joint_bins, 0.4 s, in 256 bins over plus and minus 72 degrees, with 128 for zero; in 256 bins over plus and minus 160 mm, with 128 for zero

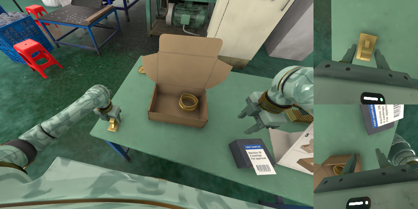R joints 50 56 -47 121 121 -133 4, 390 -274 197, 0 1 -100, -99 -17 0, 56. L joints 15 42 -27 109 82 -118 -108, 377 302 34, 1 -1 -100, 0 -100 1, 54. Torso joints 381. Base. Head 11 54. Camera 123 14 608, 57 11 -81, 20 -98 0

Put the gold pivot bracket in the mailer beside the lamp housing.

128 128 128 128 128 128 128 129 128 128 128 128 128 128 128 32 128 128 128 128 128 128
